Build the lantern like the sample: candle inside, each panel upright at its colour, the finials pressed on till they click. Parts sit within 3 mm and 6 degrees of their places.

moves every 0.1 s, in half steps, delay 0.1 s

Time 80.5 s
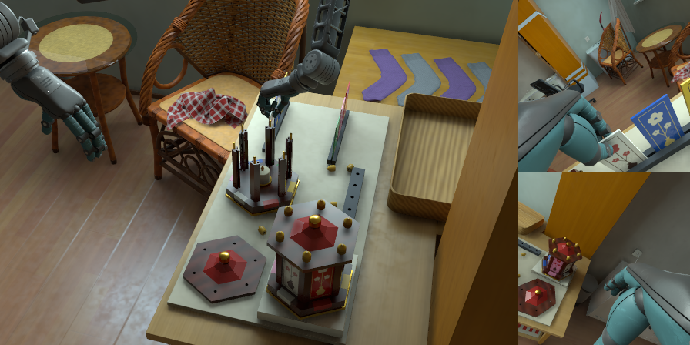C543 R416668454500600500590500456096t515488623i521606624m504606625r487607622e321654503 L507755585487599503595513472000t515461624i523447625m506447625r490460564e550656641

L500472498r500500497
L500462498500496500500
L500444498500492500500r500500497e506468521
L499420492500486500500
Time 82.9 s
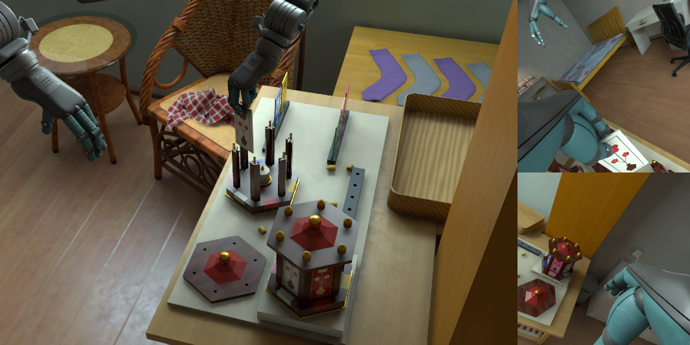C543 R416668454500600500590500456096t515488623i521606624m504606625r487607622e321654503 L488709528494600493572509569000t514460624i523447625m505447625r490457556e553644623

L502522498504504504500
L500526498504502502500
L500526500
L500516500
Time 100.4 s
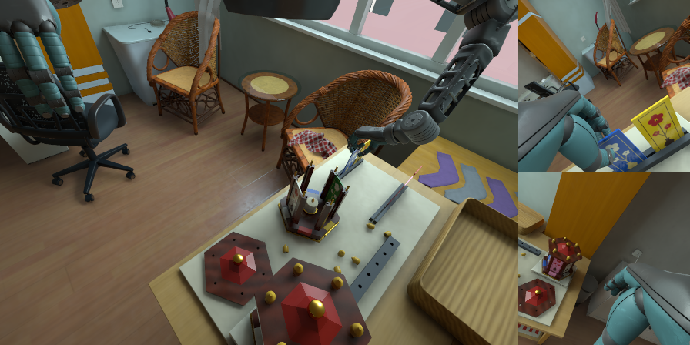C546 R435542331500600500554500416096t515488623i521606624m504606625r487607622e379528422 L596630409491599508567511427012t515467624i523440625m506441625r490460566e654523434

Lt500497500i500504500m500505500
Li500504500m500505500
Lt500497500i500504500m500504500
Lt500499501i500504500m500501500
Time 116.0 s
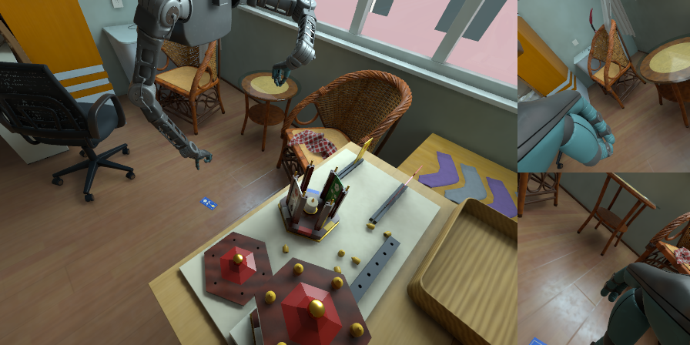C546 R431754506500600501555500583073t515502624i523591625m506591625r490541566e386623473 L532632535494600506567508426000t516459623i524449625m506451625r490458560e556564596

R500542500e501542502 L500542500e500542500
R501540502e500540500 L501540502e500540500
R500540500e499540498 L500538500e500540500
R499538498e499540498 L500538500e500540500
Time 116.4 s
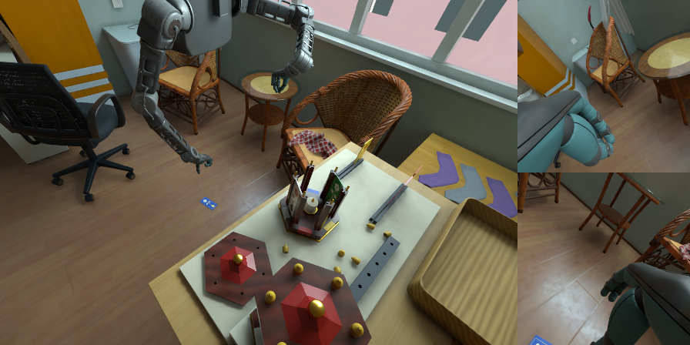C546 R431763506500600501555500583073t515502624i523591625m506591625r490541566e386632474 L532641535494600506567508426000t516459623i524449625m506451625r490458560e556573596

R500538500e499538498 L500538500e500540500
R500542500e501540502 L500542500e500540500
R500540500e500542500 L500540500e500540500
R500540500e500540500 L500540500e500540500
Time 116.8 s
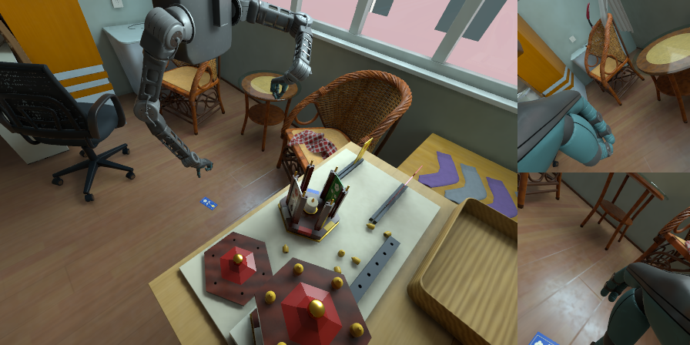C546 R431772505500600501555500583073t515502624i523591625m506591625r490541566e386641473 L532650535494600506567508426000t516459623i524449625m506451625r490458560e556582596

R500538500e500540500 L500538500e500540500
R500540500e501540502 L500540500e500540500
R500540500e501540502 L500540500e500540500
R500538500e499538498 L500538500e500538500
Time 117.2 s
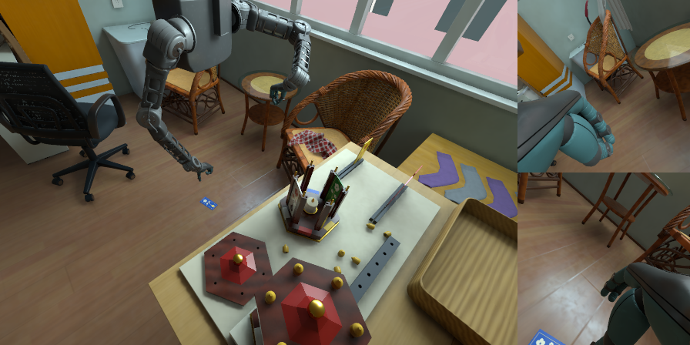C546 R431780505500600501555500583073t515502624i523591625m506591625r490541566e386649473 L532658535494600506567508426000t516459623i524449625m506451625r490458560e556591596

R500538500e499540498 L500540500e500538500
R500538500e499540498 L500538500e500538500
R500538500e500540500 L500538500e500540500
R500538500e500540500 L500538500e500538500
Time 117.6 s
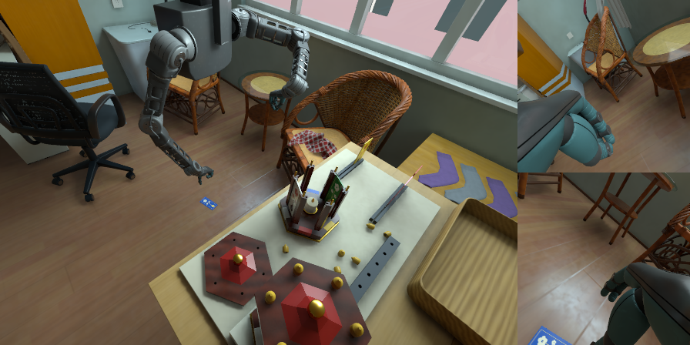C546 R431789505500600501555500583073t515502624i523591625m506591625r490541566e386658473 L532667535494600506567508426000t516459623i524449625m506451625r490458560e556599596

R500540500e500540500 L500540500e500540500
R500540500e500542500 L500540500e500540500
R500540500e500540500 L500540500e500540500
R500538500e497538499 L500538500e500538500
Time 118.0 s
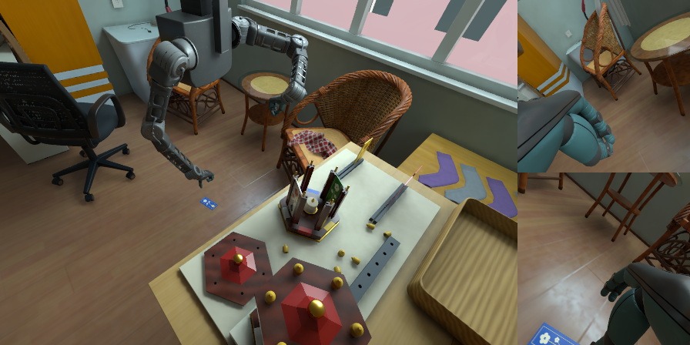C546 R431797505500600501555500583073t515502624i523591625m506591625r490541566e386666473 L532676535494600506567508426000t516459623i524449625m506451625r490458560e556608596

R500532500e492536493 L500532500e501536502
R500524500e488530490 L500524500e501532502
R498518501e493522495 L500518500e501522502
R498512501e500512500 L500512500e500512500
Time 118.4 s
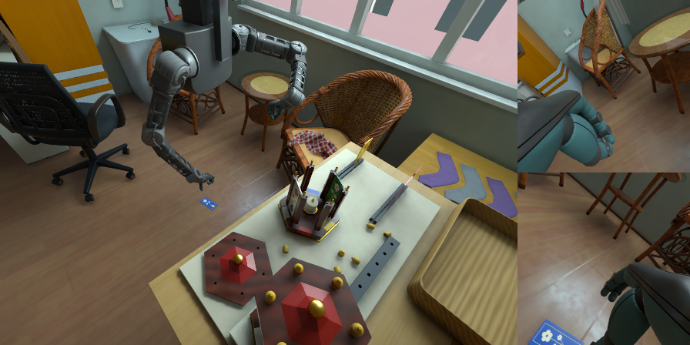C546 R431804505500600501555500583073t515502624i523591625m506591625r490541566e385674472 L532682535494600506567508426000t516459623i524449625m506451625r490458560e556616596

R500506500e503506501
hold
hold
hold
hold
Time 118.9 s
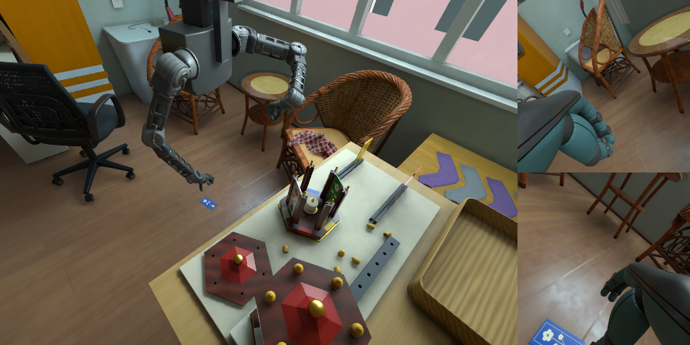C546 R431805505500600501555500583073t515502624i523591625m506591625r490541566e384676472 L532683535494600506567508426000t516459623i524449625m506451625r490458560e556617596

L500502500
R501506502e501508502 L500508500e500506500
R500518500e501520502 L500518500e500518500
R500532500e500532500 L500532500e500532500
R500544500e504542503 L500542500e500542500
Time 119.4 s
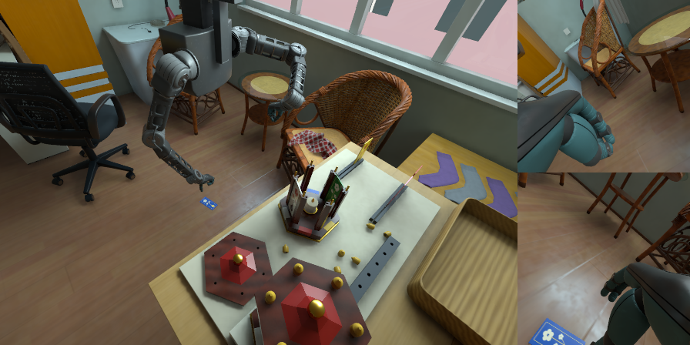C546 R431807505500600501555500583073t515502624i523591625m506591625r490541566e385677472 L532685535494600506567508426000t516459623i524449625m506451625r490458560e556619596

R500554500e511548508 L500552500e499546498
R500552500e511548508 L500552500e499546498
R500544500e504542503 L500546500e500544500
R500540500e500540500 L500540500e500540500
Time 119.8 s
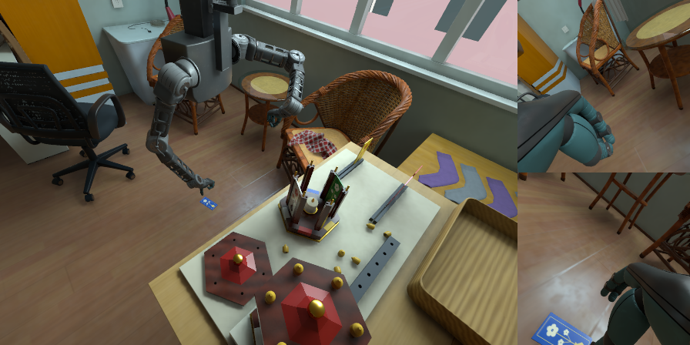C546 R431817506500600501555500583073t515502624i523591625m506591625r490541566e386687473 L532695535494600506567508426000t516459623i524449625m506451625r490458560e556629596

R499540498e500540500 L500540500e500540500
R500538500e497540499 L500538500e500538500
R500540500e499540498 L500540500e500540500
R500540500e499540498 L500540500e500540500
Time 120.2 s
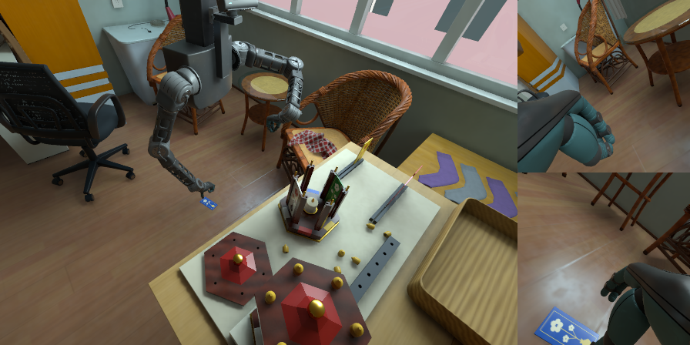C546 R431826505500600501555500583073t515502624i523591625m506591625r490541566e386696473 L532704535494600506567508426000t516459623i524449625m506451625r490458560e556637596

R500538500e499540498 L500540500e500540500
R500538500e500540500 L500538500e500540500
R500540500e500540500 L500538500e500540500
R500536500e494538496 L500534500e501538502
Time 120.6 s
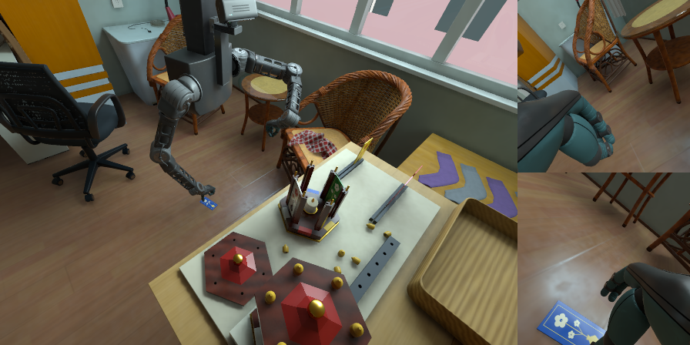C546 R431835505500600501555500583073t515502624i523591625m506591625r490541566e386705473 L532713535494600506567508426000t516459623i524449625m506451625r490458560e556646596

R500524500e487530491 L500524500e501530502
Re490516494 L500512500
hold
L500500500
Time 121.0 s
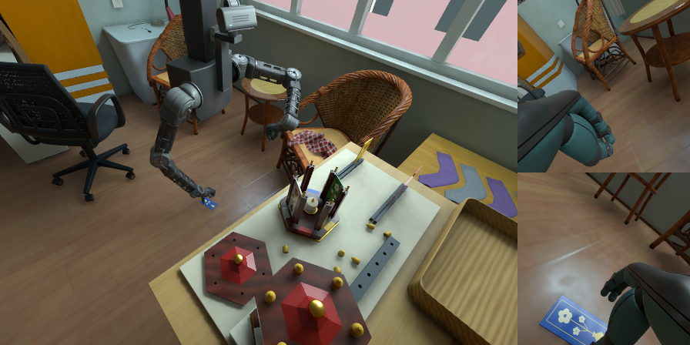C546 R431840505500600501555500583073t515502624i523591625m506591625r490541566e384711472 L532718535494600506567508426000t516459623i524449625m506451625r490458560e556652596

R503502501
hold
R500504500
R501514502
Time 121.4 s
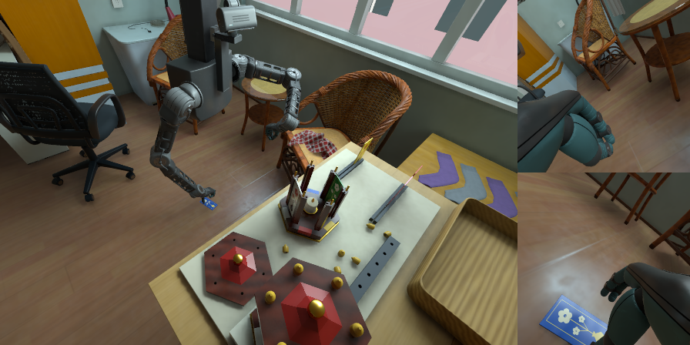C546 R431840505500600501555500583073t515502624i523591625m506591625r490541566e384711472 L532718535494600506567508426000t516459623i524449625m506451625r490458560e556652596

R502528504
R504534504499500498500
R507536505
R503534505499500498500
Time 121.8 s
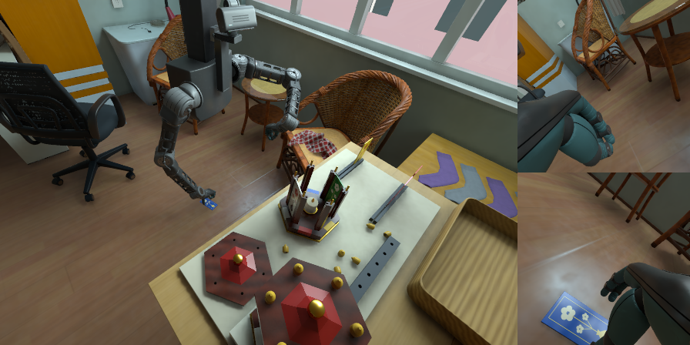C546 R432845506500600500555500583073t515502624i523591625m506591625r490541566e390713476 L532718535494600506567508426000t516459623i524449625m506451625r490458560e556652596

R502530504499500498500
R500526500
R500522500
R501520502
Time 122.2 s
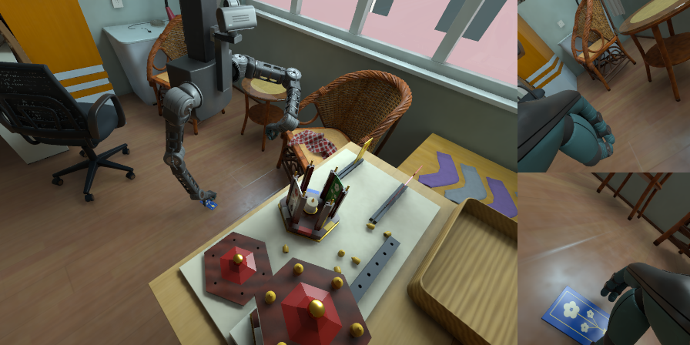C546 R432852506502600500555499584073t515502624i523591625m506591625r490541566e401717482 L532718535494600506567508426000t516459623i524449625m506451625r490458560e556652596

R501516502500500500500
R501512502
R501508502
hold
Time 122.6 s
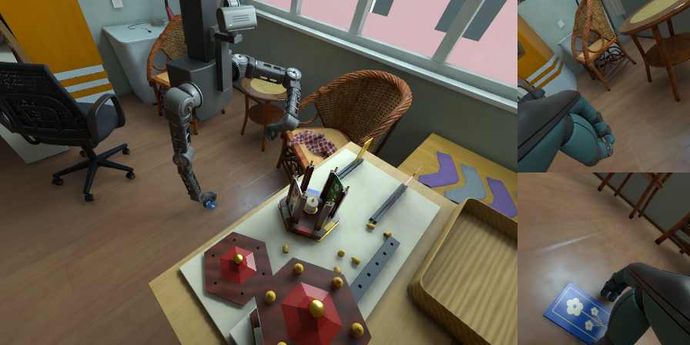C546 R433855507502600500555499584074t515502624i523591625m506590625r490541566e412719483 L532718535494600506567508426000t516459623i524449625m506451625r490458560e556652596

R497506499m500503501e531504496
Re527502496
R497504499t501503501i501502500m501504501
R504500507500500500500t501505501i501500501m501502502e496500500
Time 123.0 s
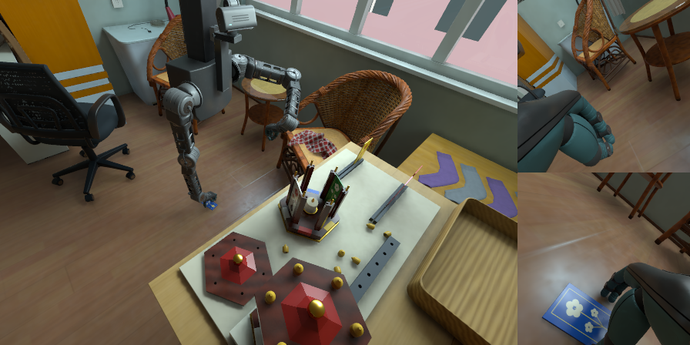C546 R433855507502600500555499584074t515500624i523590625m506589624r490541566e419719483 L532718534494600506567508426000t516459623i524449625m506451625r490458560e556652596

Rt501507501e496500500
Rm500503502
Rt500508501m500504502
Rt500509501
